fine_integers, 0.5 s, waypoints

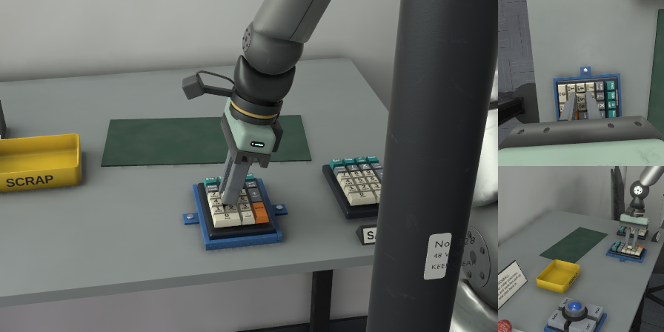R 492 182 53, 0 26 -96, 100 1 0, 18. Camera -424 318 647, 84 -15 -51, -18 -98 0
49239,18184,5291,-20647,-20949,-2794,1772

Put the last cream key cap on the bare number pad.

49264,18193,5020,-20677,-20921,-2789,3273
